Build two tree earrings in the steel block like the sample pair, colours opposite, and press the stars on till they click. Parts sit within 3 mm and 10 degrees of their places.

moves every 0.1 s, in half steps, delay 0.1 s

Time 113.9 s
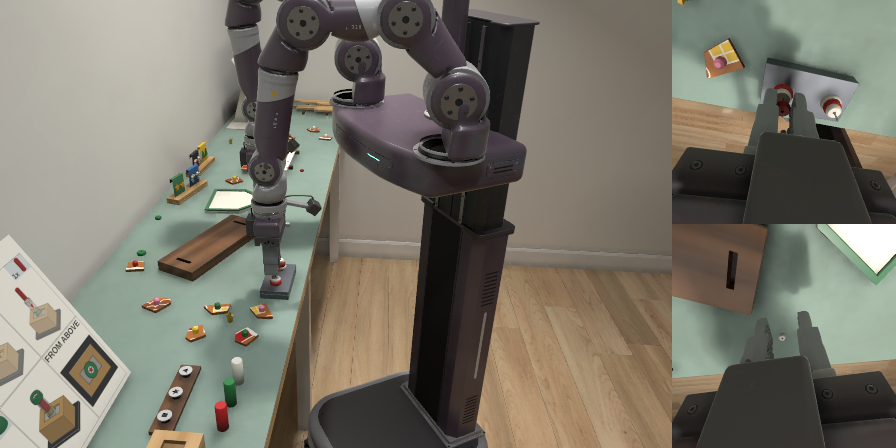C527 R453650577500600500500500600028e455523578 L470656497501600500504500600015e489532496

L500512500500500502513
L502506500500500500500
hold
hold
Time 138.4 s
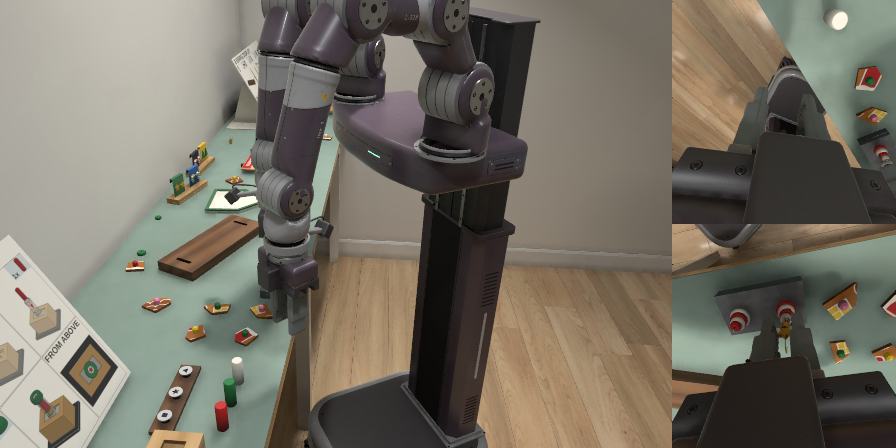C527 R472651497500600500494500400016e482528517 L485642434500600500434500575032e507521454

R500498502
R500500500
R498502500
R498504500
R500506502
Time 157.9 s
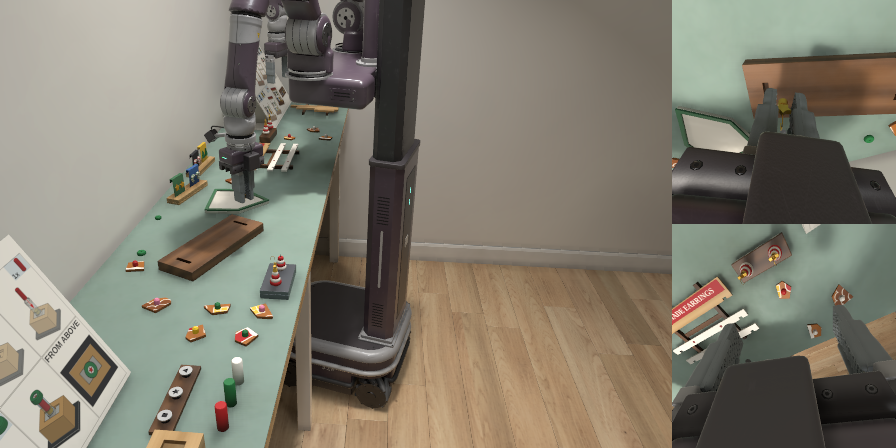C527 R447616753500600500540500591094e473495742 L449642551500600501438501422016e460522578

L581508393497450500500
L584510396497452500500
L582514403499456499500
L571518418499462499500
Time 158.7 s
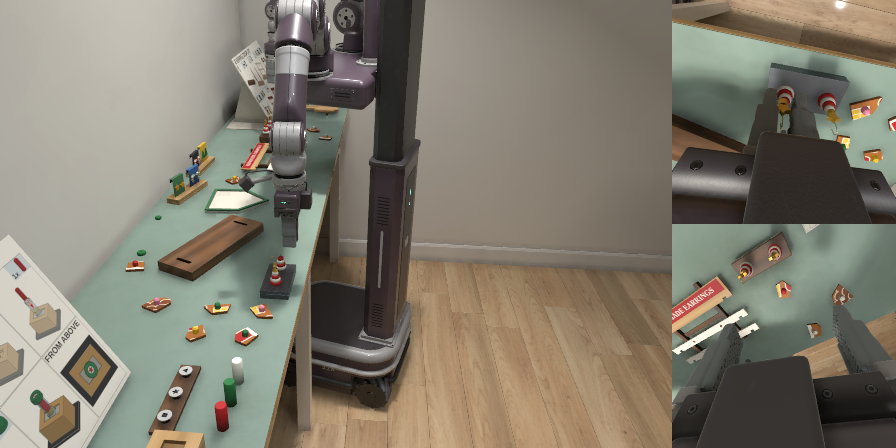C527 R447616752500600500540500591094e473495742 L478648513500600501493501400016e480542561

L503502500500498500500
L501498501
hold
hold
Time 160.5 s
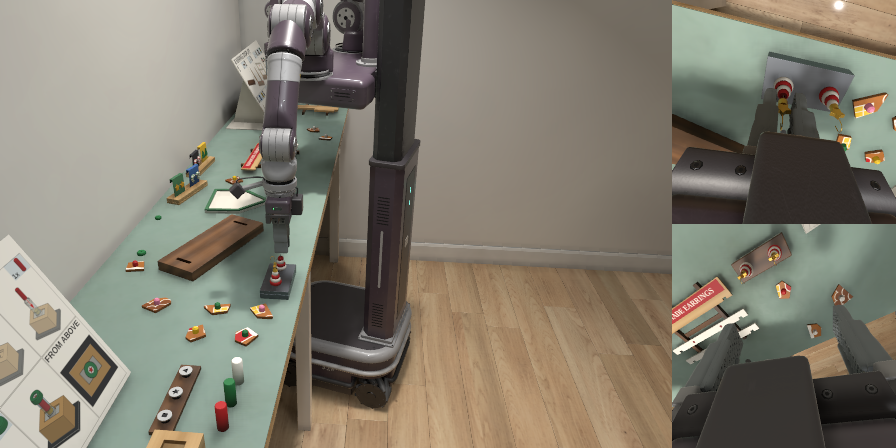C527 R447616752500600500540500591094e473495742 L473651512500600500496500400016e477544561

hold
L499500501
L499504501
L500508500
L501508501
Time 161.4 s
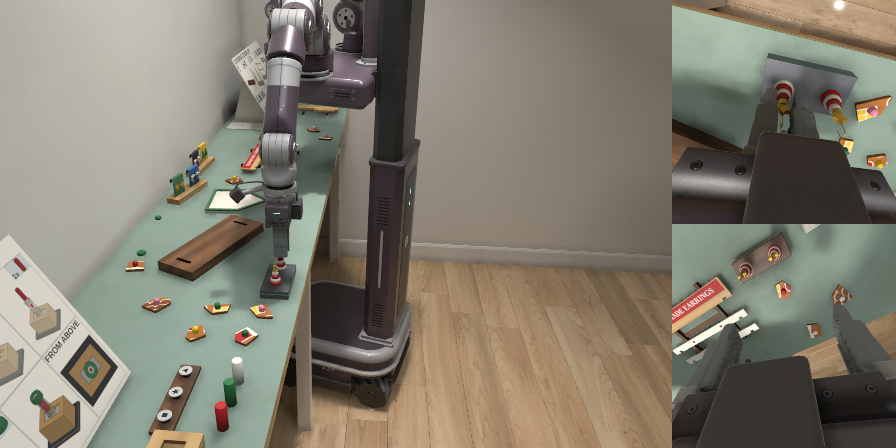C527 R447616752500600500540500591094e473495742 L473654512500600500496500400016e477546560

hold
hold
L500500503
L500502503
L500504503
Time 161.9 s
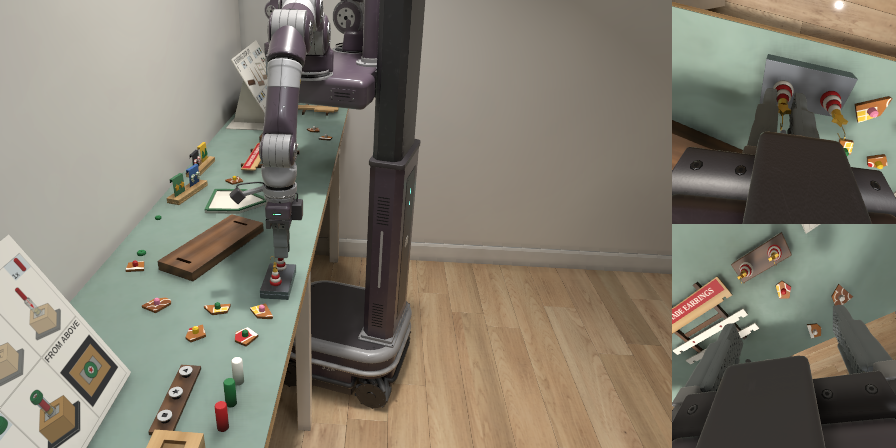C527 R447616752500600500540500591094e473495742 L473654512500600500496500400016e477547560

L501508501
L501510501
L500512503
hold
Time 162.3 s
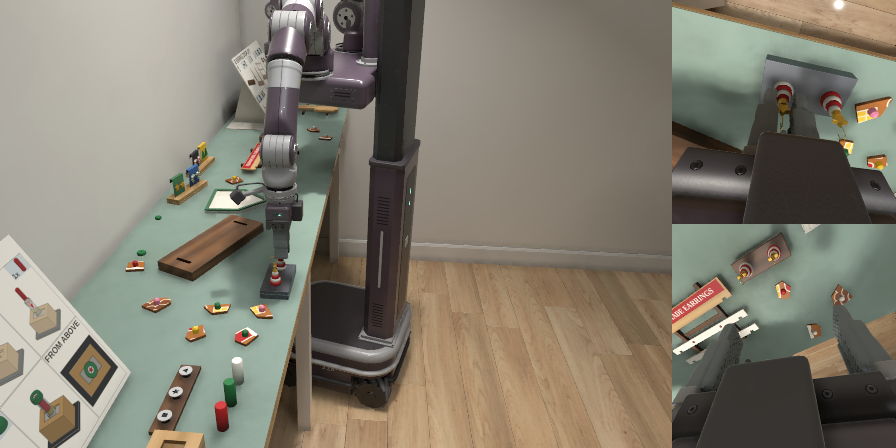C527 R447616753500600500540500591094e473495742 L473655512500600500496500400016e477548560

L500510503500500500500
hold
hold
L501504504
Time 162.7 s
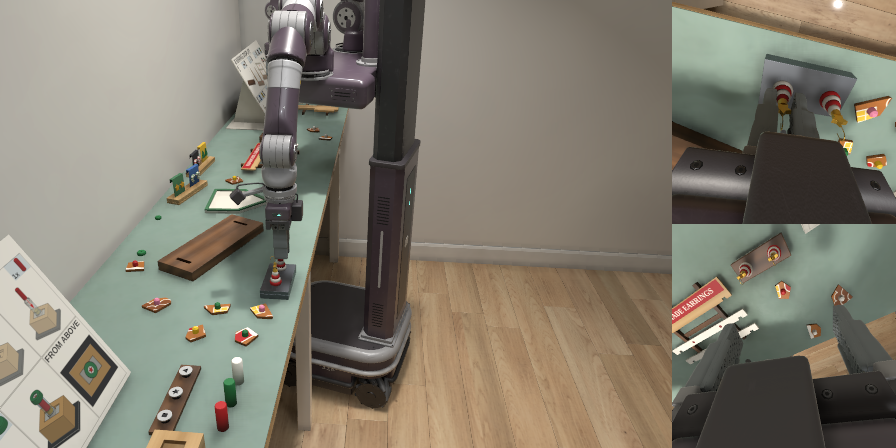C527 R447616753500600500540500591094e473495742 L473655512500600499496499400016e477548560

L501498504500500500513
L500496503
hold
hold
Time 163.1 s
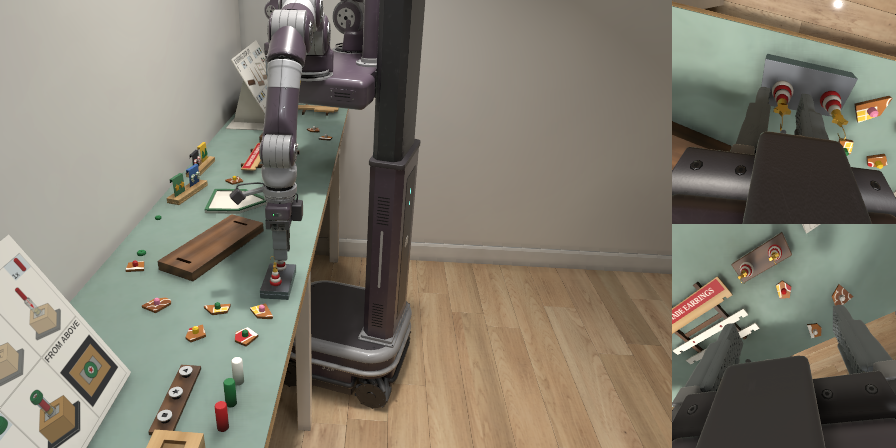C527 R447616752500600500540500591094e473495742 L473655512500600499495499400029e477547560

L501492504
L501476501
L501454501
L500426503
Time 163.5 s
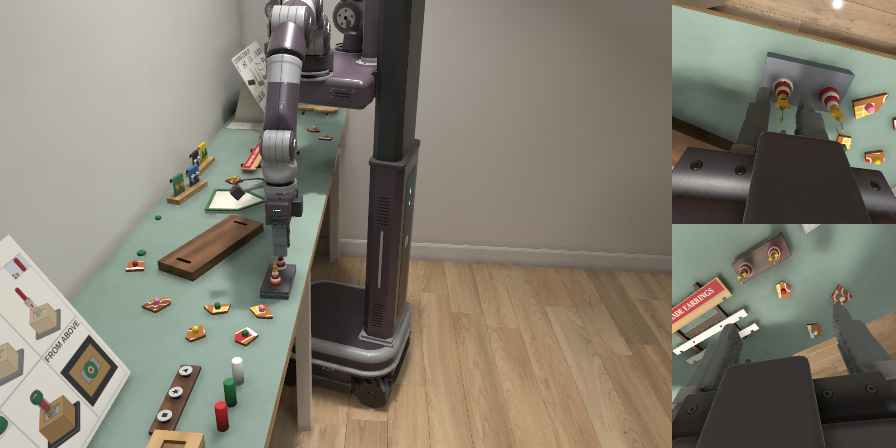C527 R447616752500600500540500591094e473495742 L473651512500600499495499400029e477545561

L500402503501500501508
L500380506
L502368511500500500540
L503374530
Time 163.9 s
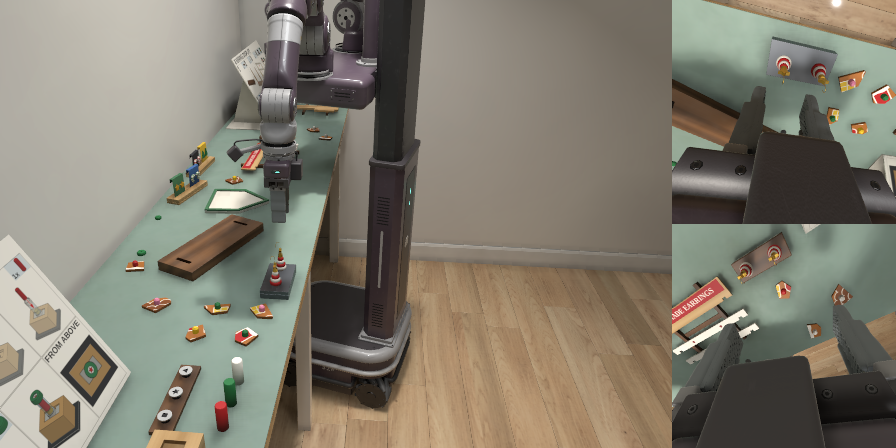C527 R447616752500600500540500591094e473495742 L473632513499600499496499400037e477529566

L503400545503500500528
L504484555
L504570555
L502598541
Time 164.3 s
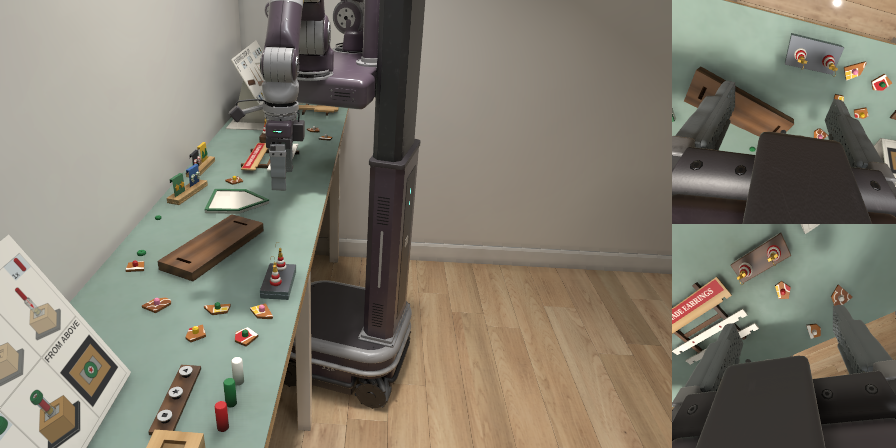C527 R447616753500600500540500591094e473495742 L474615522499600499496499400094e478513575

L502584523
L502558511
L503536506
L501516504
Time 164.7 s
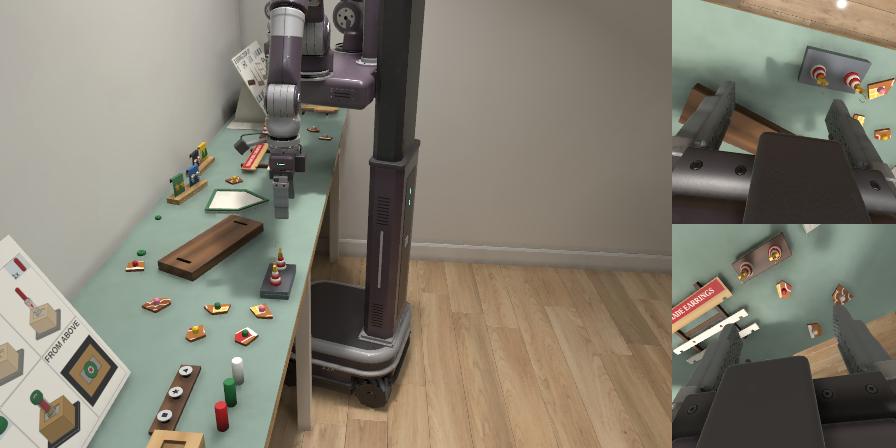C527 R447616752500600500540500591094e473495742 L474634527499600500496500400094e478522571

L500502503
hold
hold
hold
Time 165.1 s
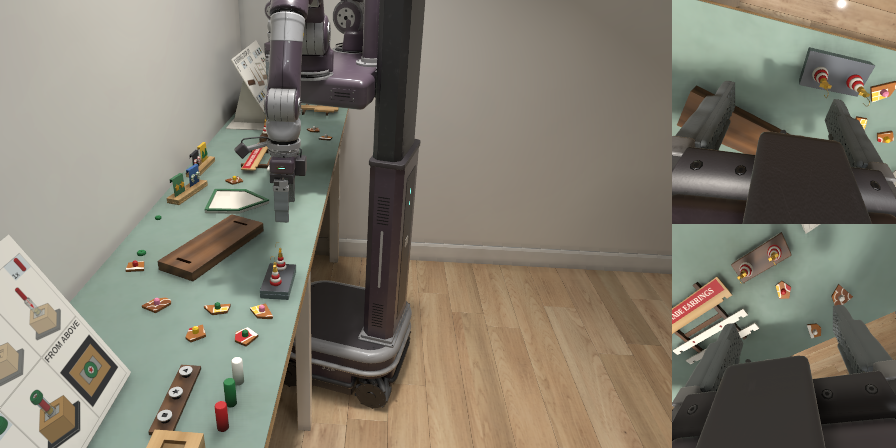C527 R447616753500600500541500591094e473495742 L474636527499600500495500400094e478524570

hold
hold
hold
hold
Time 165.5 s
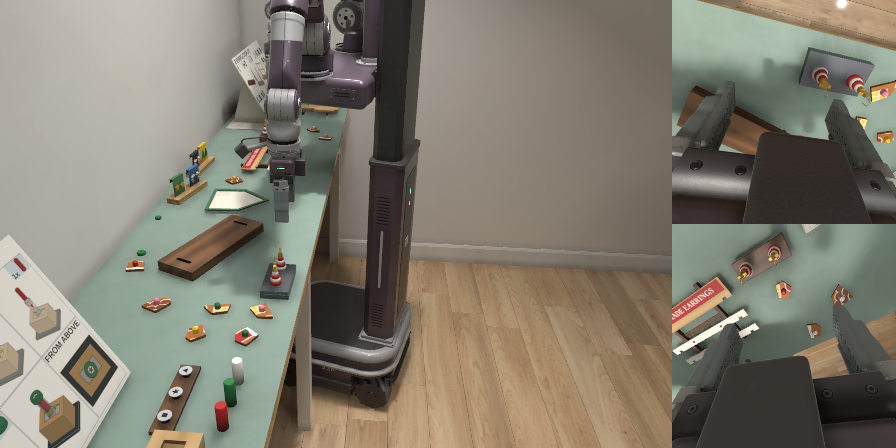C527 R447616752500600500540500591094e473495742 L474636527499600500495500400094e478524570

hold
hold
hold
hold
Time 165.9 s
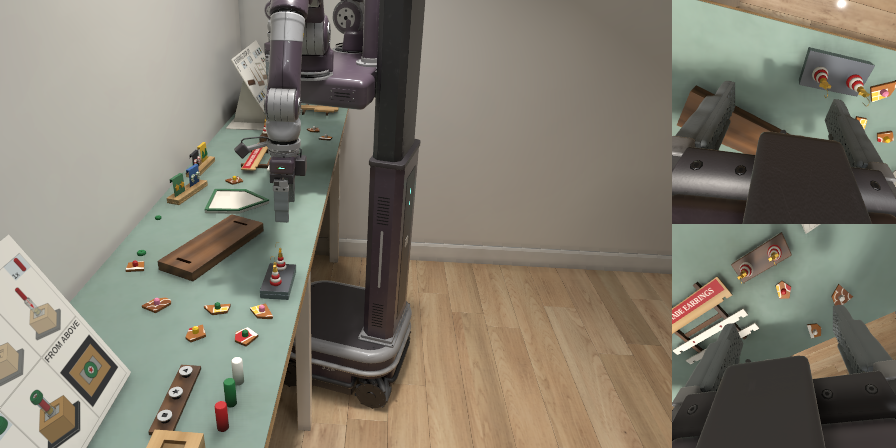C527 R447616752500600500540500591094e473495742 L474636527499600500495500400094e478524570

done
